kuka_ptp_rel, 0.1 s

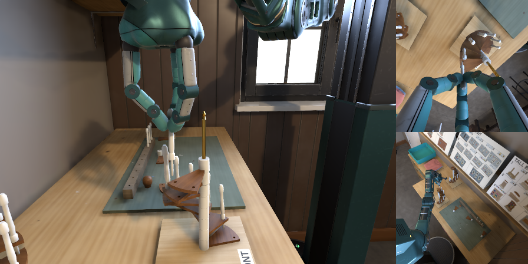R joints -52 70 43 -25 -83 -140, 502 478 265, -3 0 -100, -99 -17 3, 1, tips 0 -7 152, 9 5 152, -8 5 152. Torso joints 721. Base. Camera 473 779 337, -3 -96 -28, -100 3 -1

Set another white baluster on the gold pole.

PTP_REL {A1 0.04, A2 0.09, A3 -0.17, A4 0.24, A5 0.03, A6 -0.14}
GRIP(0.0)
